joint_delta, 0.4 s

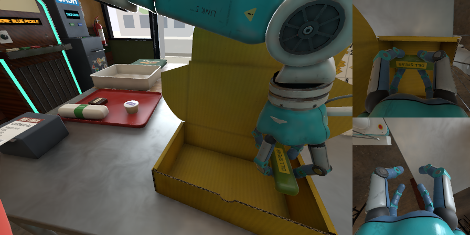R joints 67 81 -73 138 -105 70 -61, 352 -271 174, 20 9 -98, 71 -70 8, 46, tips 0 -30 123, 29 0 123, 0 29 123, -30 0 123. L joints 80 26 -87 102 -108 64 -27, 390 -18 97, 11 -22 -97, -54 -83 13, 40, tips 0 26 123, 27 0 123, 0 -28 123, -29 0 123. Torso joints 489. Base. Head 34 34. Camera 150 49 302, 69 46 -56, 56 -83 0

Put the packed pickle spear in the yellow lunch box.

R500500500500500499500501t500500500i500500500m500500500r500500500 L453461453440445448495485t500492498i488499496m500513496r512499496 B500500500
